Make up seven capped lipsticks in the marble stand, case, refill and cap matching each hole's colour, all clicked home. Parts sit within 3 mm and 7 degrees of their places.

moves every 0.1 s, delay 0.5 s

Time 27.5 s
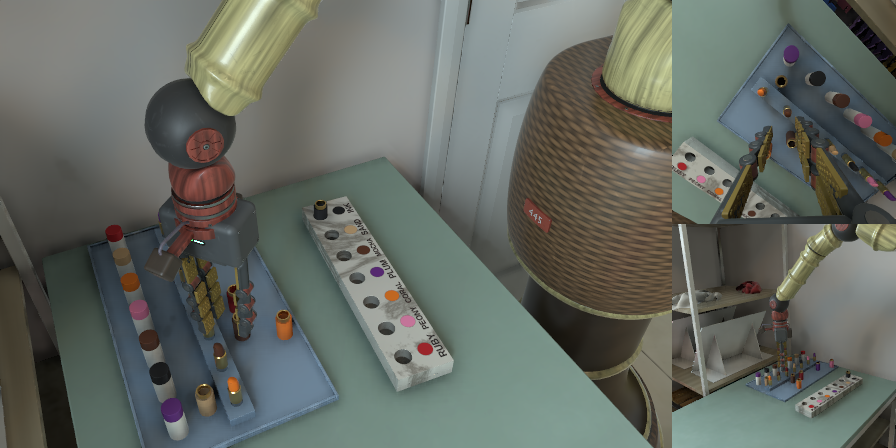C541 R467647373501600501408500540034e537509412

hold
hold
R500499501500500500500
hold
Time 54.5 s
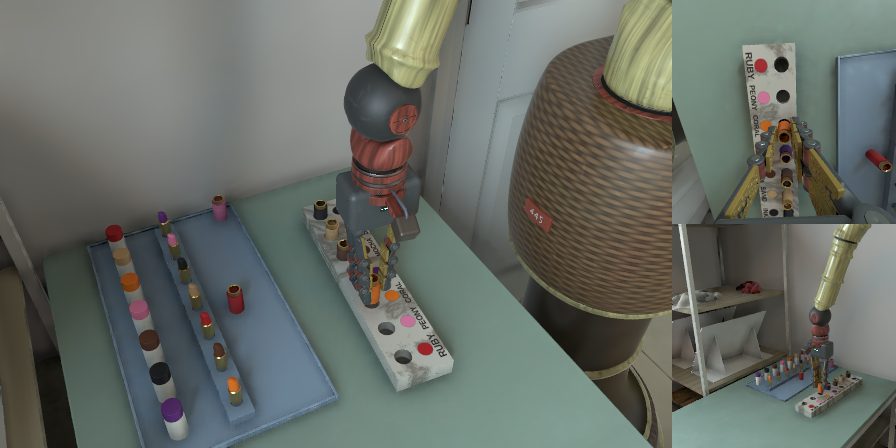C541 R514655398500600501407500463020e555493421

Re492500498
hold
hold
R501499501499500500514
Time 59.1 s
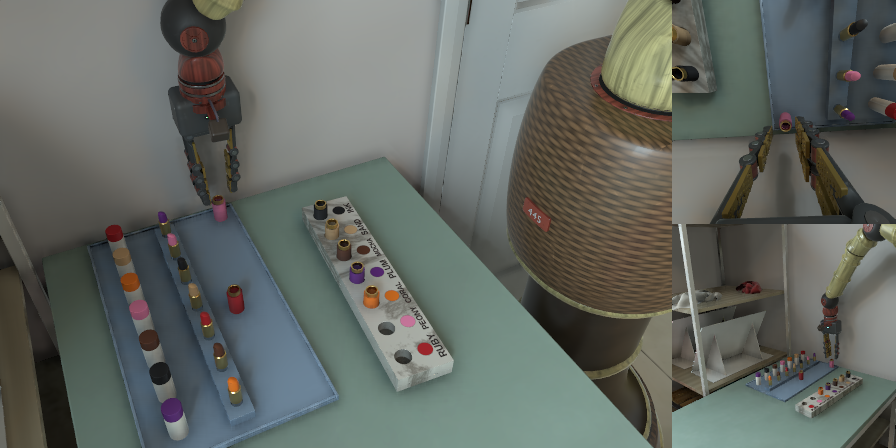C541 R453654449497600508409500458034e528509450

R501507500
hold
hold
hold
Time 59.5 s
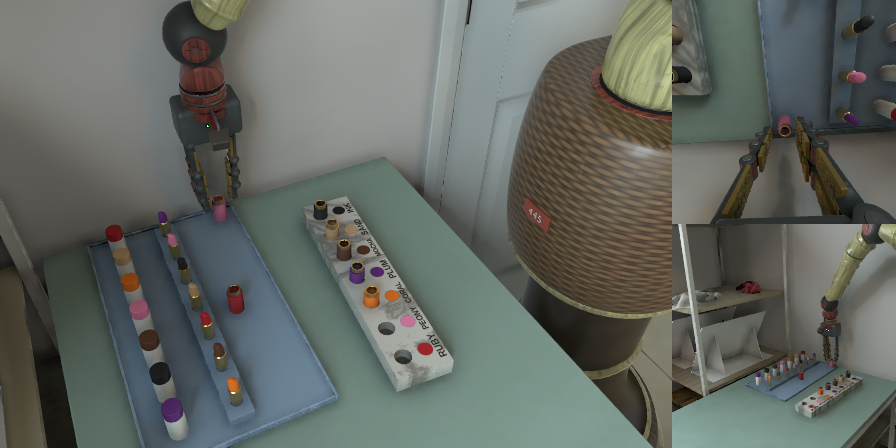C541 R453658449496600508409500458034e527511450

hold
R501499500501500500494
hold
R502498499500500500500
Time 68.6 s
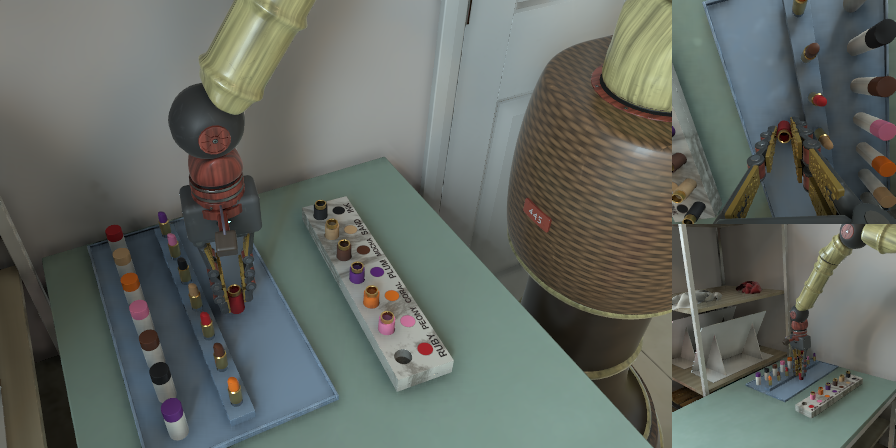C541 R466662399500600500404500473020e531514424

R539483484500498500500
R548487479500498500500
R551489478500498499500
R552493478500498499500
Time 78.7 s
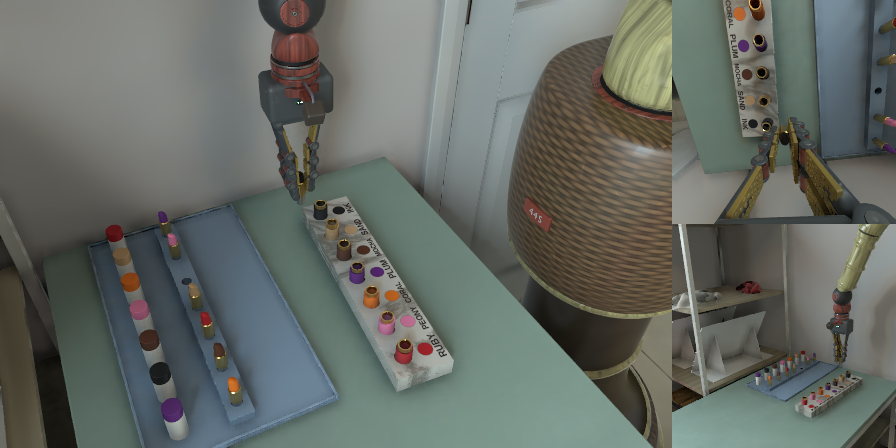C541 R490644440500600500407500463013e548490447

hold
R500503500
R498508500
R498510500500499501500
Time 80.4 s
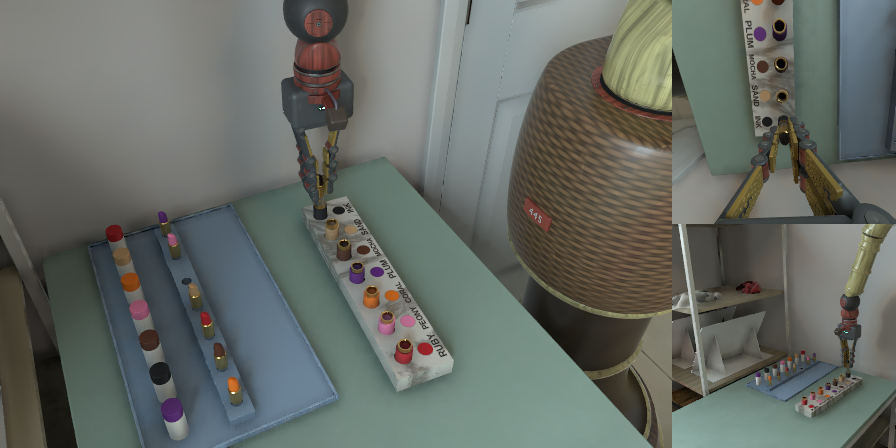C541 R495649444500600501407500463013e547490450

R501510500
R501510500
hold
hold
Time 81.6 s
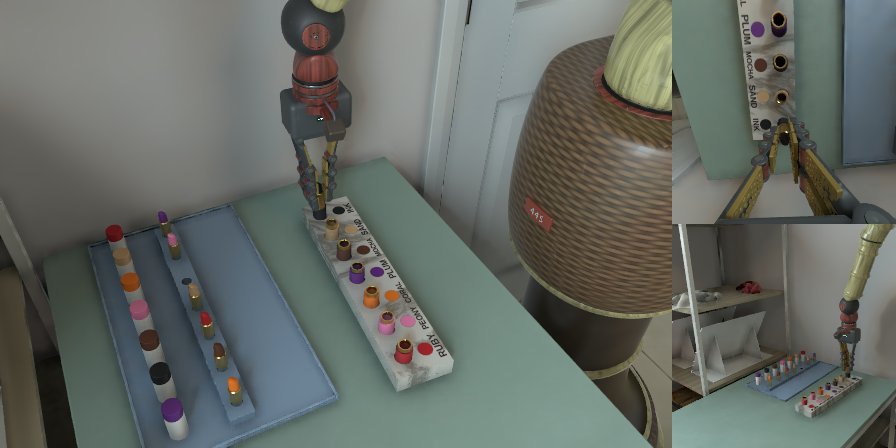C541 R494654444501600501407501462013e544493449

hold
hold
R501487500
R501475500
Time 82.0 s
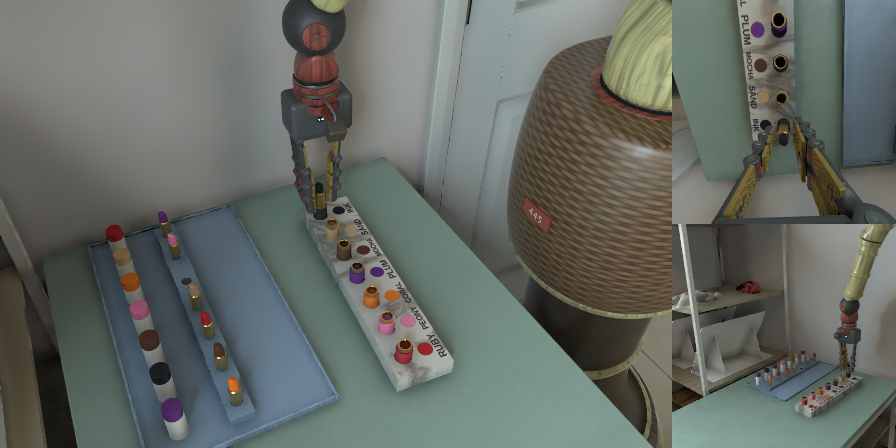C541 R494654444500600500407500462027e545493449

R501466500
R501465499
R495472494
R488484487
R478494475
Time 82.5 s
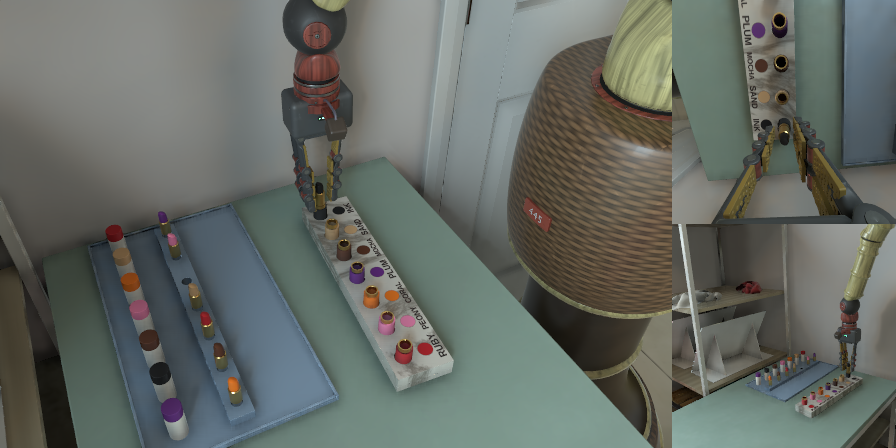C541 R495652444500600500407500462027e546492450

R469499465
R464501460
R464502459
R464503459
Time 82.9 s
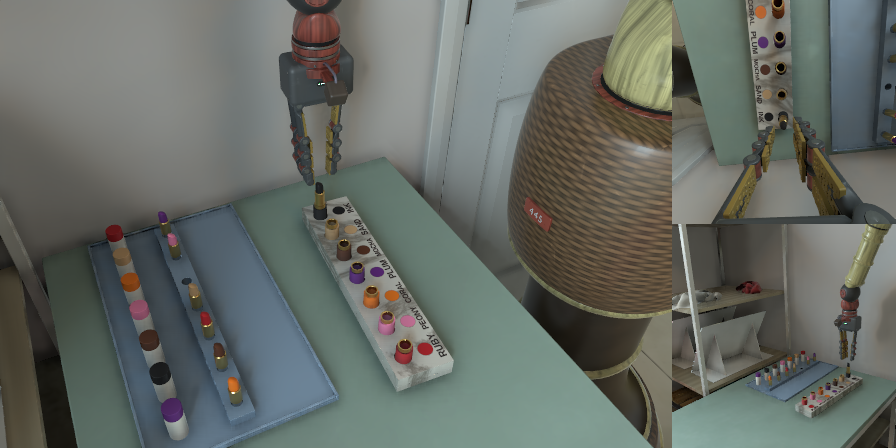C541 R494639443500600500407500463027e553484450

R464504460
R464507460
R464509460
R467512463
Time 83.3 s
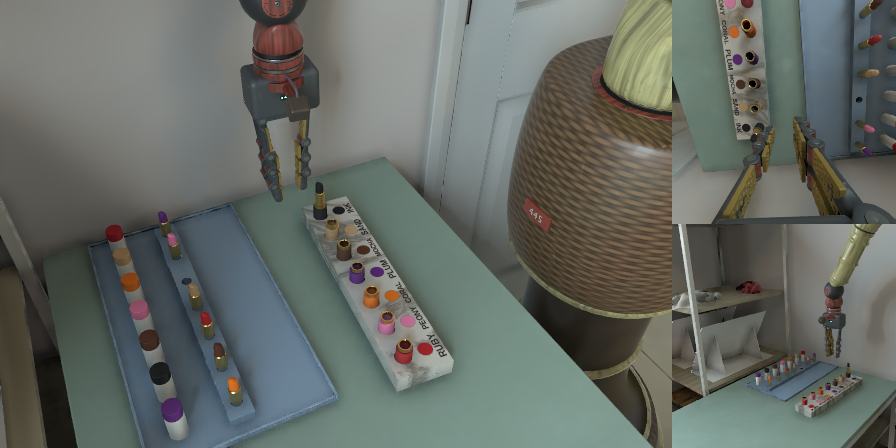C541 R482638430501600501407501462027e547489443

R471513468
R481513479
R490512488
R496506496
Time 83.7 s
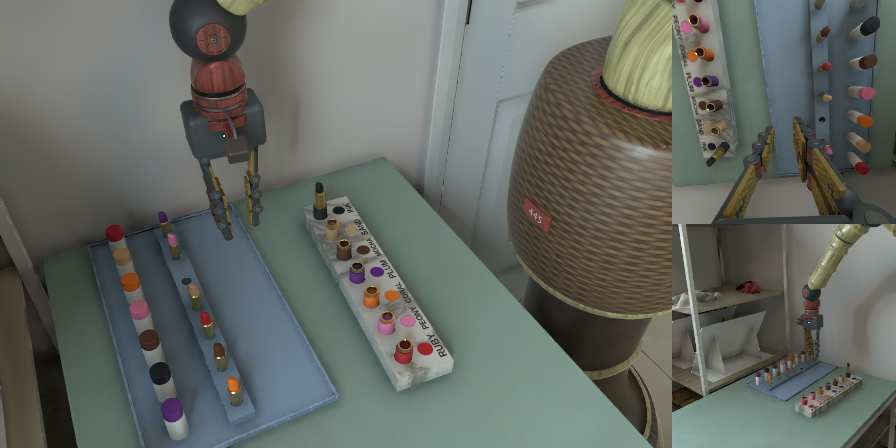C541 R466641412501600501407501462027e538499433

R499500500499501501500
hold
hold
hold
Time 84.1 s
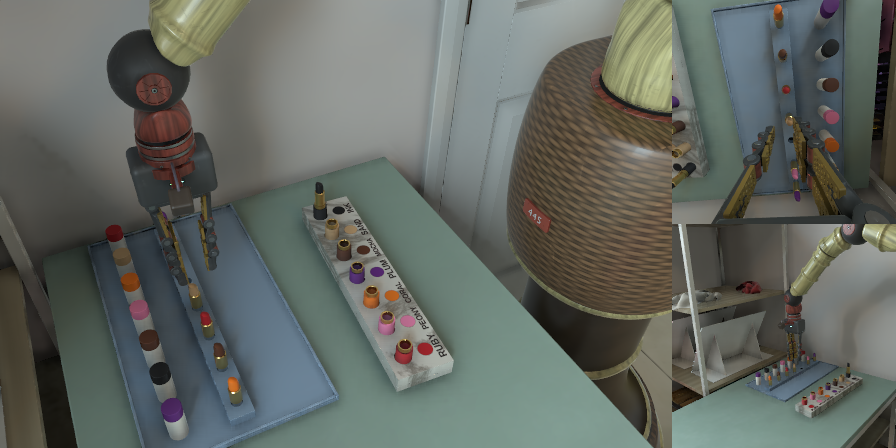C541 R454647398501600501407502462027e531512426

hold
R501506501
R501513502
R502520502
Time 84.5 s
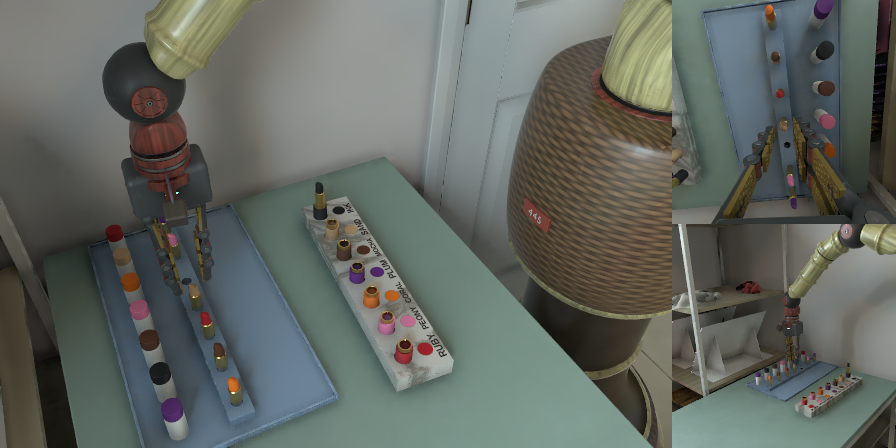C541 R452649397500600500407501463027e530514425

R501520501500500501472
R501518500
R501512500
R501505501
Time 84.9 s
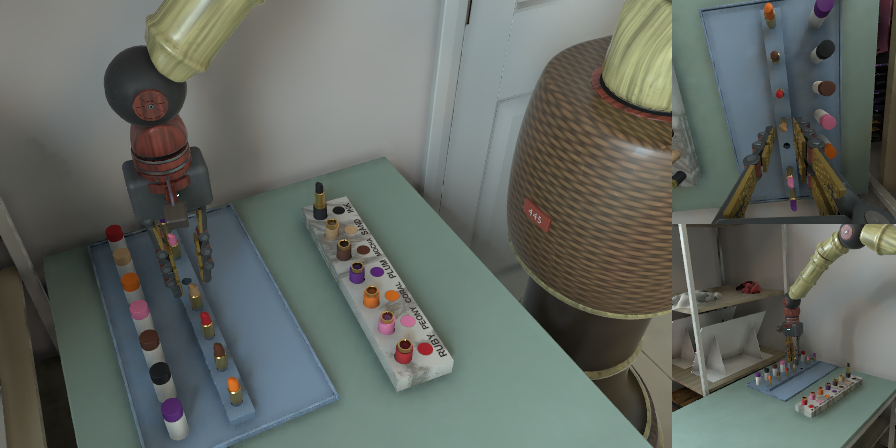C541 R452651397500600500407500463027e529514425

hold
hold
hold
hold
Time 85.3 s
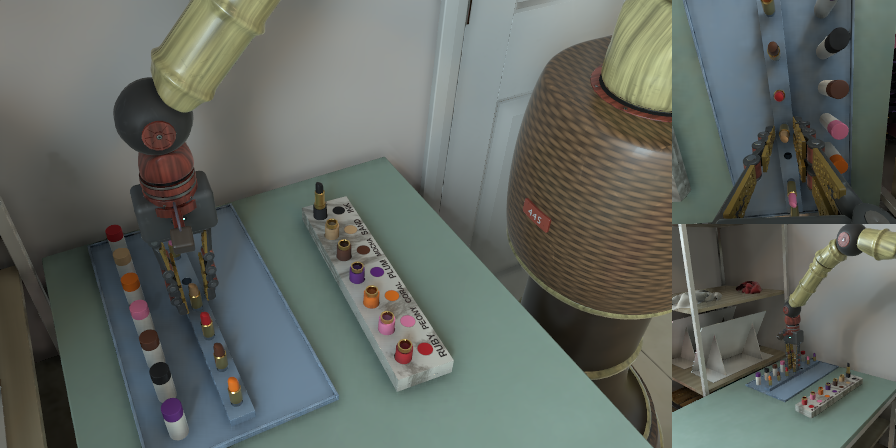C541 R452659397500600500407500463027e527520424

R500489500
R501479501
R506474505
R514476510
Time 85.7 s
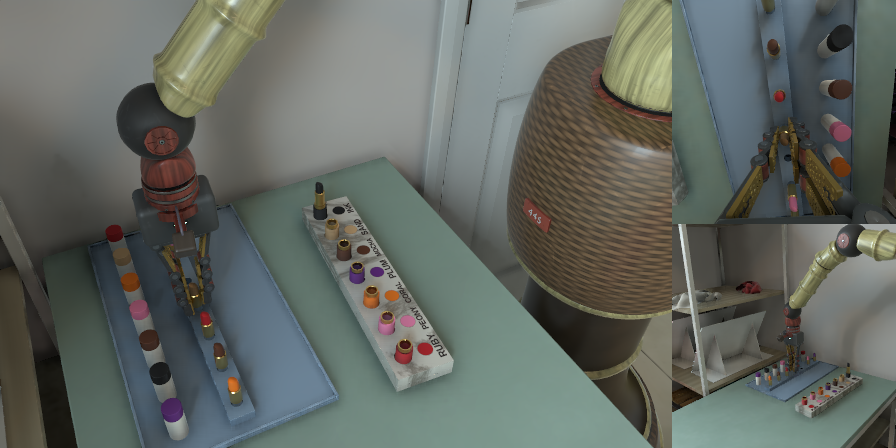C541 R453660397500600500407500463014e526521424

R525480518
R534483525
R541488530
R542490531
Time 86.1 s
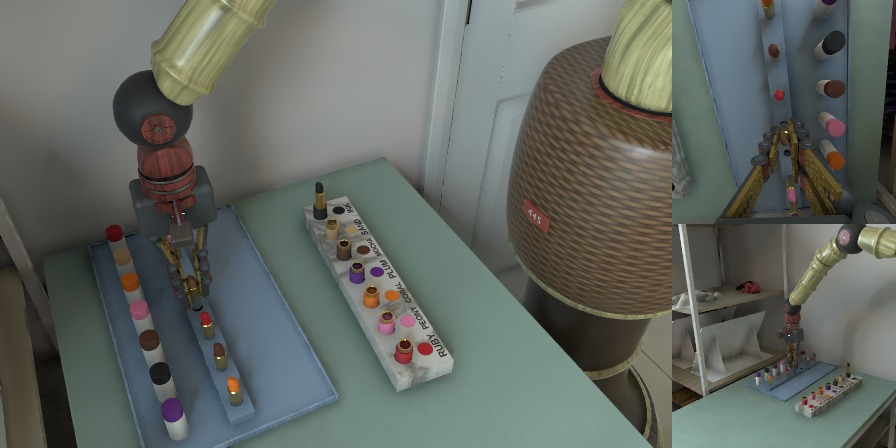C541 R453655397499600500407500463013e528518424

R542492532
R542493531
R542494531
R541496530
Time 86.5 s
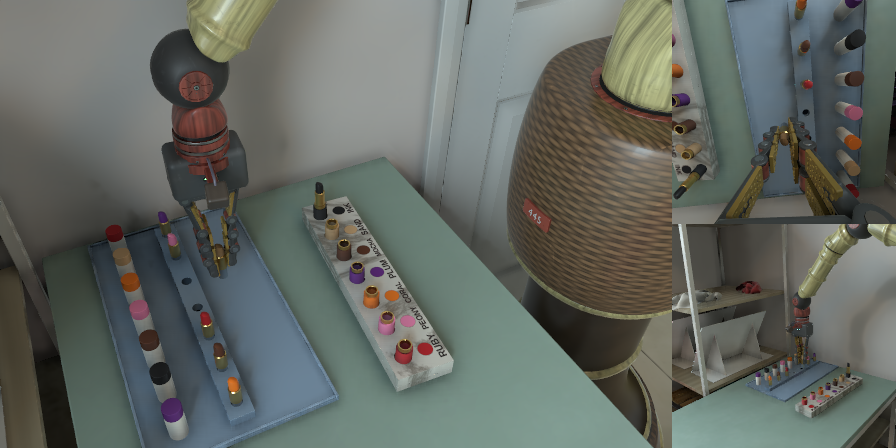C541 R464648405499600500407499463013e535506429

R538497528
R534499525
R525501518
R516502512
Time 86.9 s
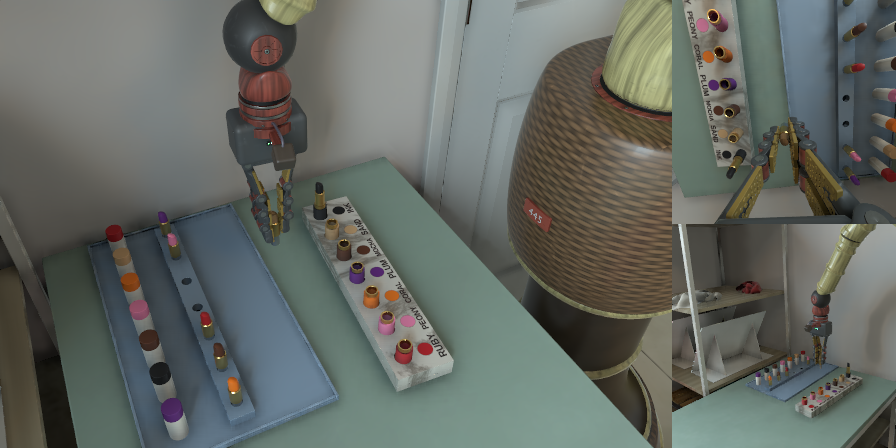C541 R482645419499600500407499463013e544495436

R508501506
hold
hold
hold
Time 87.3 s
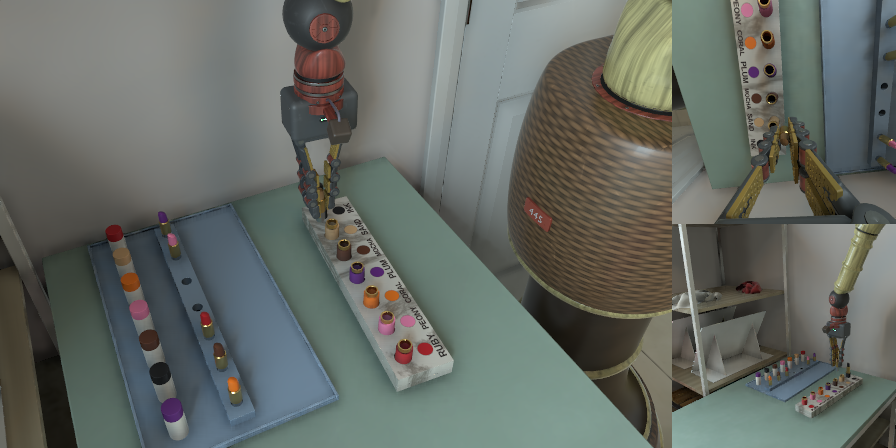C541 R497645430499600500407499463013e552488442

R501503500
R501508500
R501509500
R500506500
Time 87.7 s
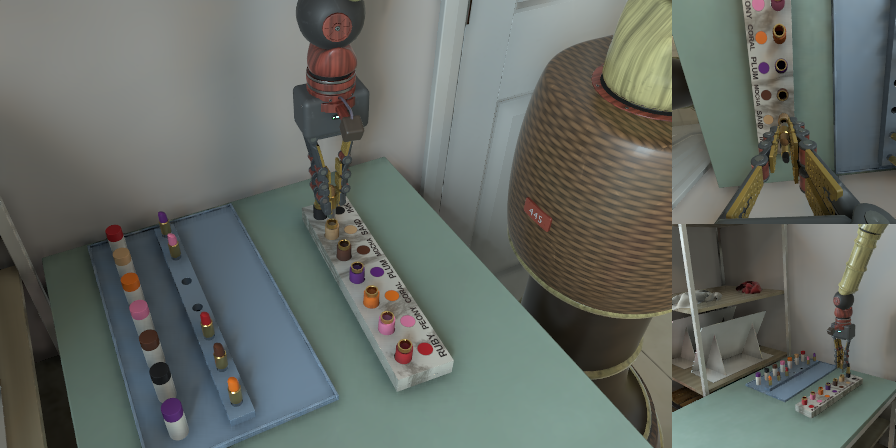C541 R499646432500600500407500463013e553487444

hold
hold
Re490500497
hold
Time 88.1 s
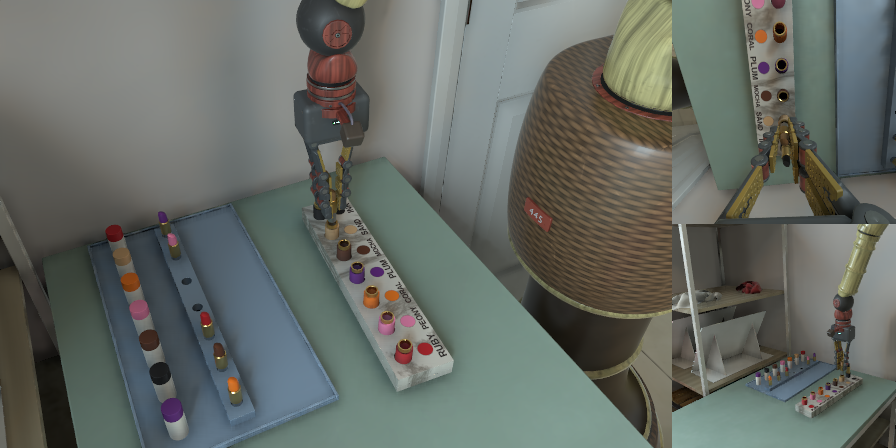C541 R500649432500600500407500463013e551489443

hold
hold
hold
R500504500
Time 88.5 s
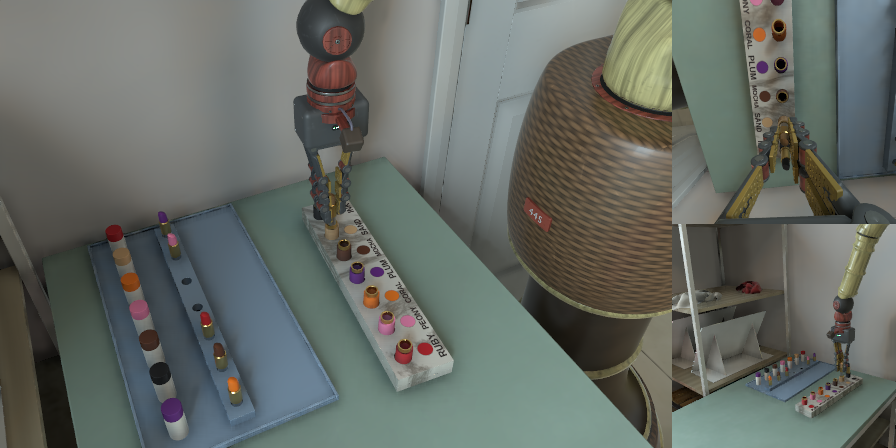C541 R499650432500600500407500463013e550490443

R500510500
R500512501
R500509501
R500507501
R501510500
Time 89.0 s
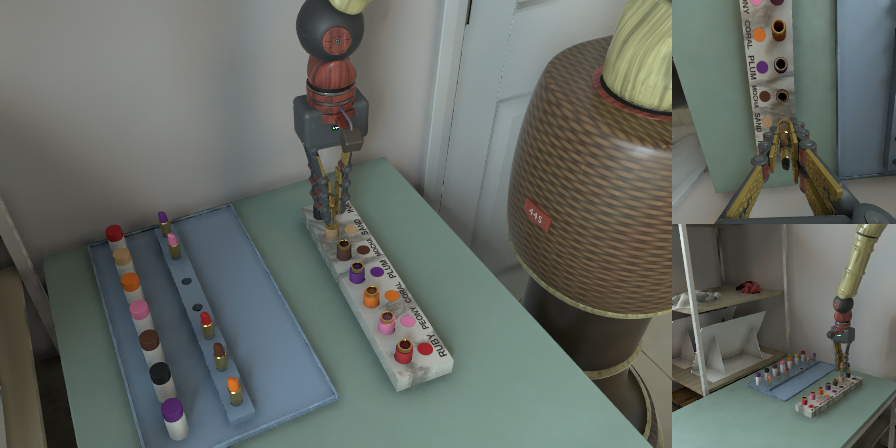C541 R499650432500600500407500463013e550489443

R501510500
hold
hold
R501504501500500500514
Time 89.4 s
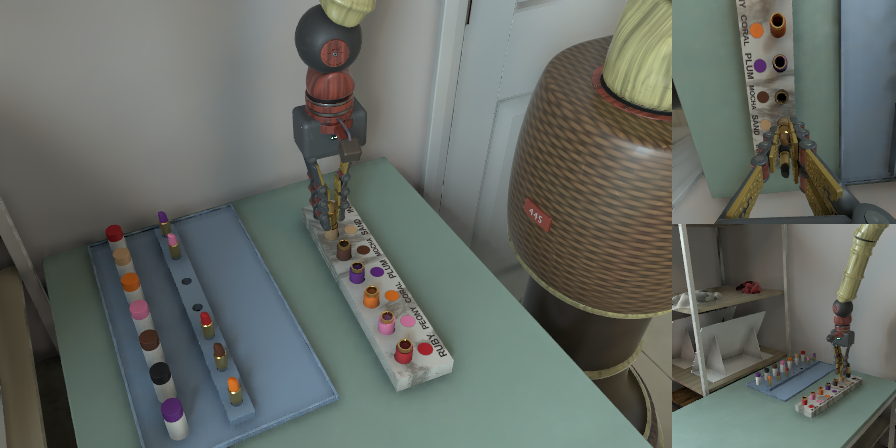C541 R499654432500600500407500463013e547492442

R501500501
R502499501
hold
hold
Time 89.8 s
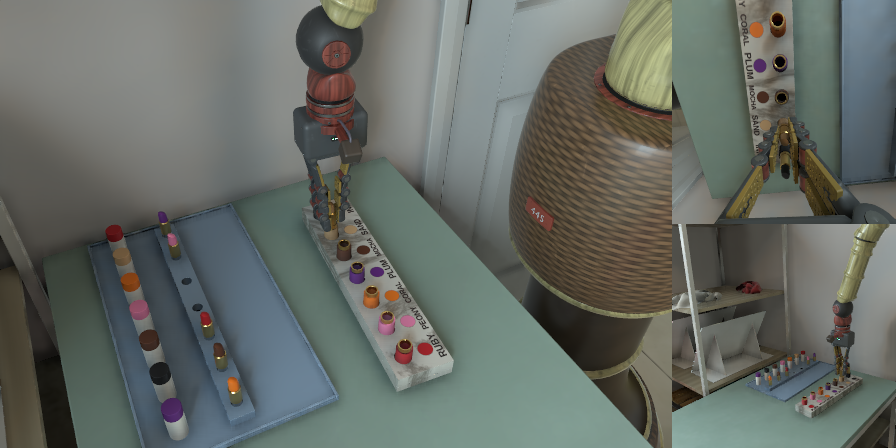C541 R499654432500600501407500463013e546493442

hold
hold
hold
hold
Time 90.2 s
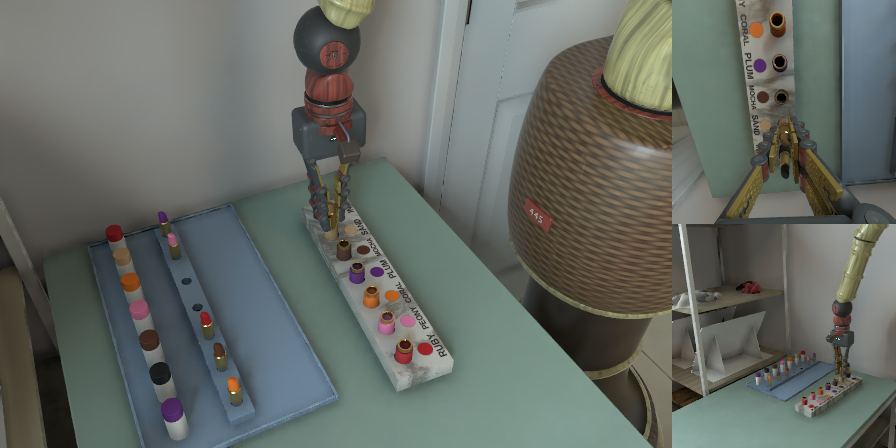C541 R499654432501600501407501463016e546492442

hold
R500488500
R501477500
R501467500
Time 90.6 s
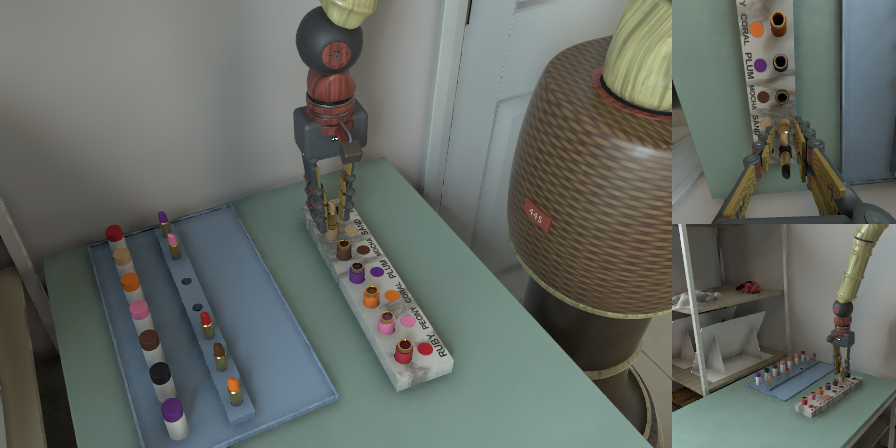C541 R499654432500600501407500463027e547492442

R501466500
R497472495
R493483488
R486492476
R479497465
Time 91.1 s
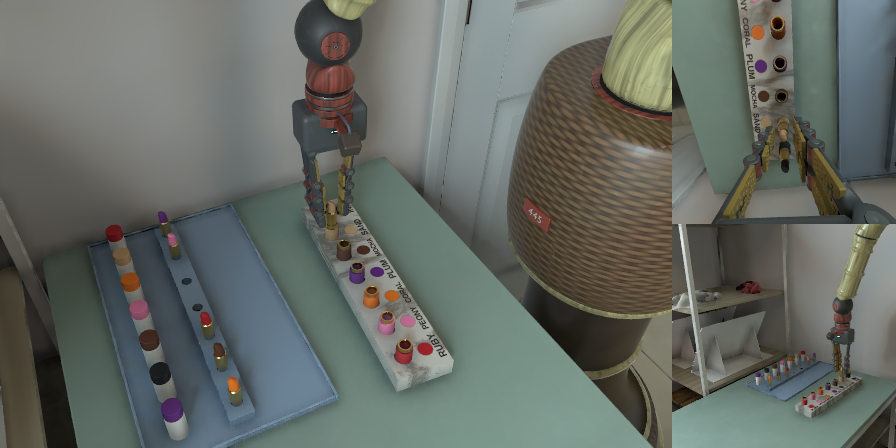C541 R499650432500600501407500463027e550489443

R476500457
R475501455
R475502455
R474502455
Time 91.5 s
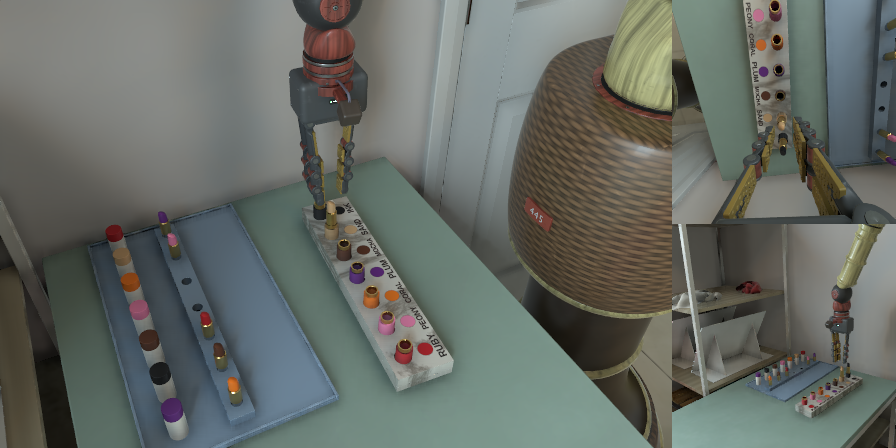C541 R497638429500600501407500463027e555484441

R474504455
R474506455
R474507455
R474508456
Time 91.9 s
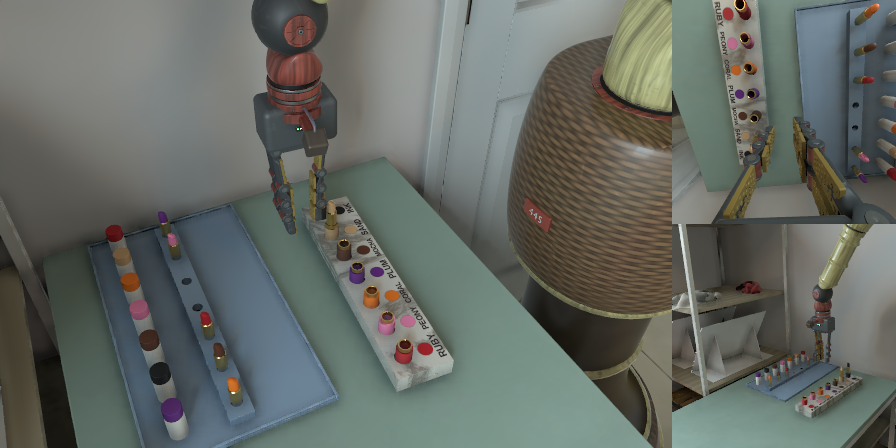C541 R488639413501600501407501463027e551488434

R476510460
R480512466
R487512478
R493510488
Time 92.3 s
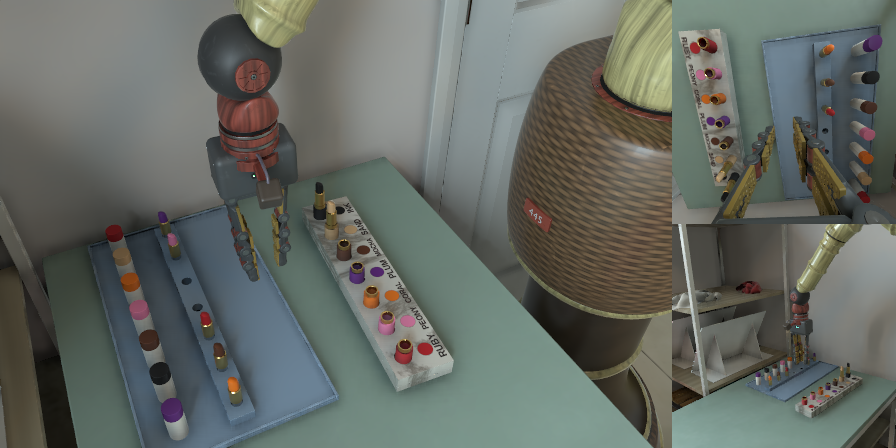C541 R477641393501600502407501463027e544497423

R497505496
hold
hold
hold
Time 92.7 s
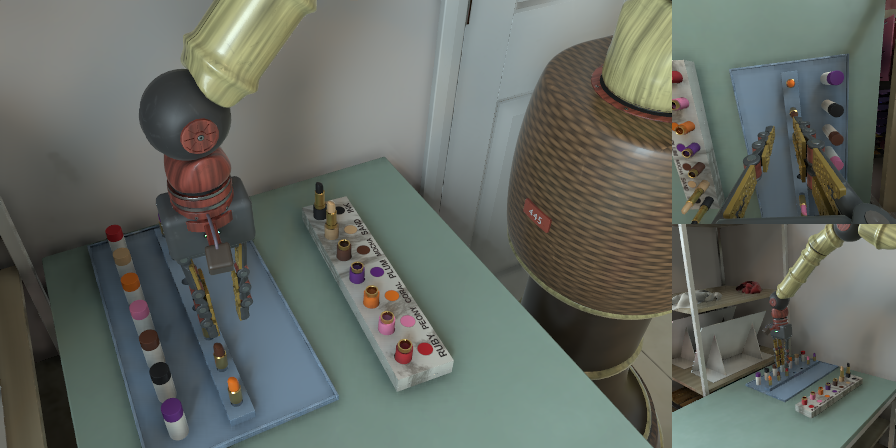C541 R467646375501600502407501463027e538509413

hold
R500499502
R500498503
hold
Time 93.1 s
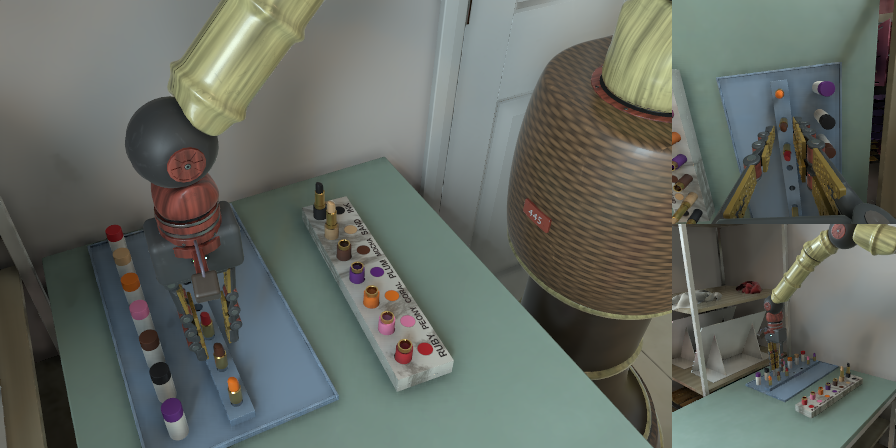C541 R465649371500600501407501463027e536513411

hold
hold
R501506501
R502513502
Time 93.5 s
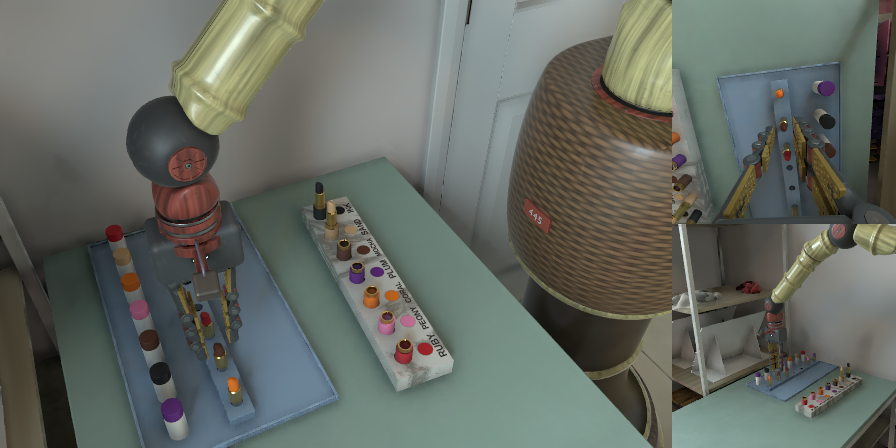C541 R464649371500600501407500463027e536513411

R502519502
R500519501499500500472
R501518501
R502513502
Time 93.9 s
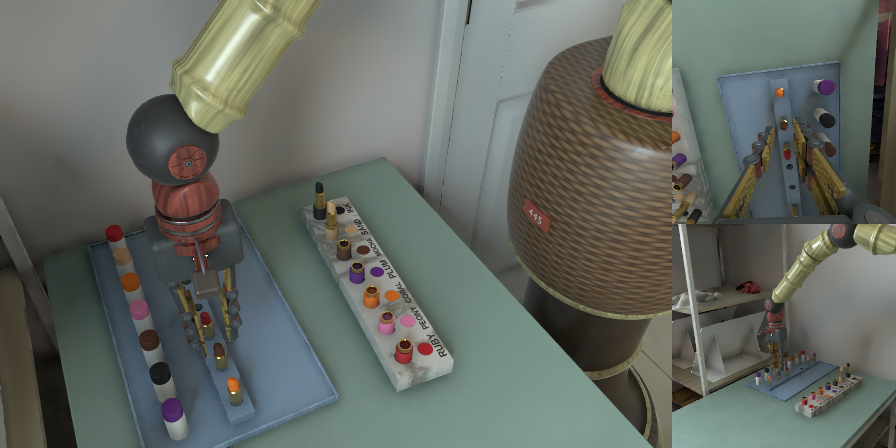C541 R464649372500600501407500463027e536513411

R501505501
hold
hold
hold
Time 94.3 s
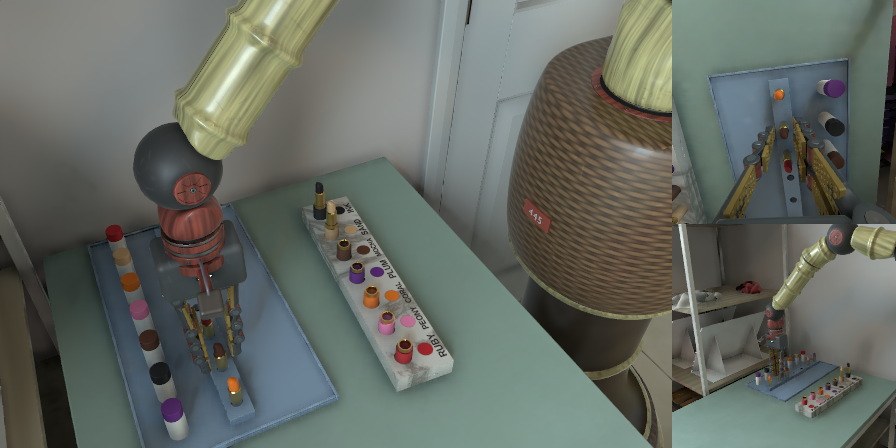C541 R465658372501600500407501463027e534518410

R501488501
R501477502
R504472506
R510475513
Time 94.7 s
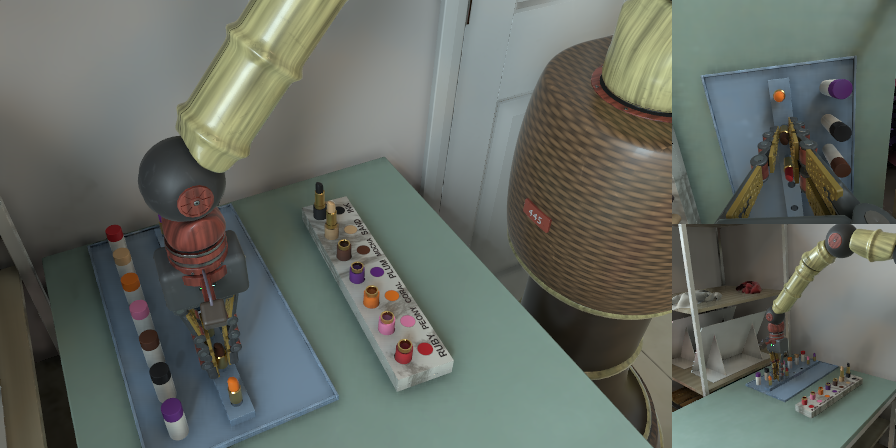C541 R465660372501600500407501463014e533520410

R519480524
R528484535
R533488542
R535490544
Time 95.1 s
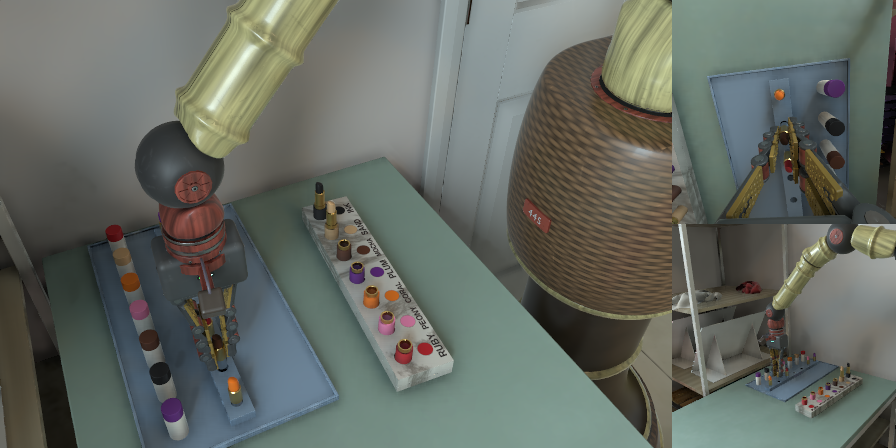C541 R465655372500600500407500463013e534517411

R535493543
R535494543
R535495543
R535496544
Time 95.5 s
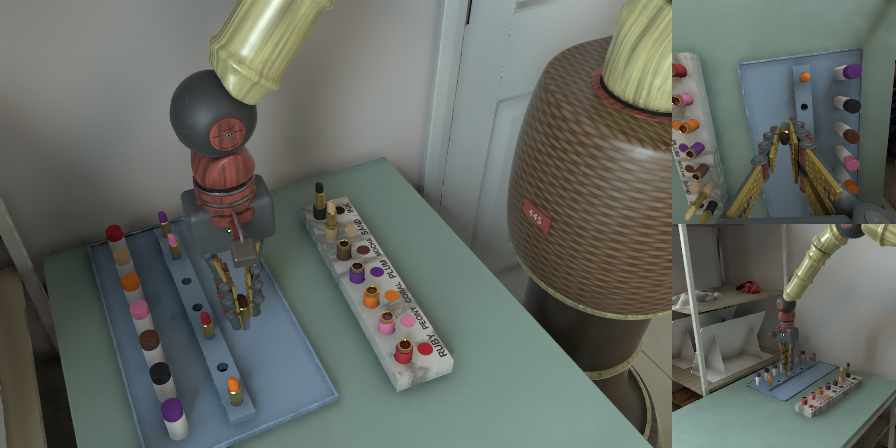C541 R474648383500600500407500463013e540506417

R533498541
R529499536
R522501527
R514502517501499500500
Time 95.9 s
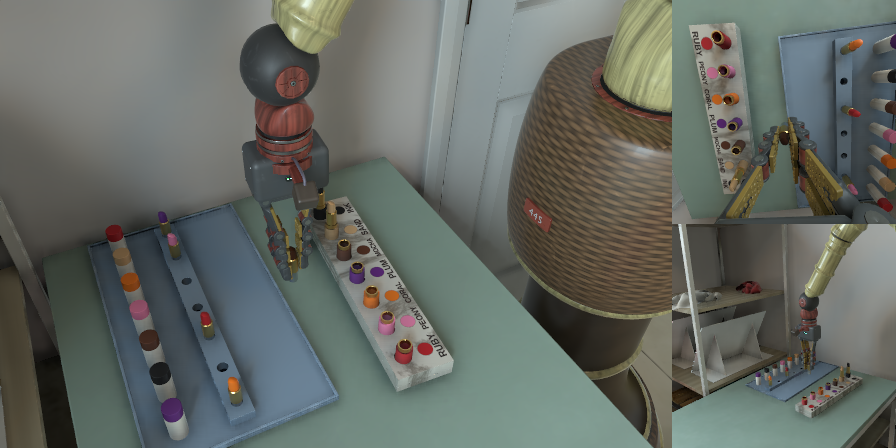C541 R489645402500600500407500463013e547494426

R507502508
R503500503
hold
hold
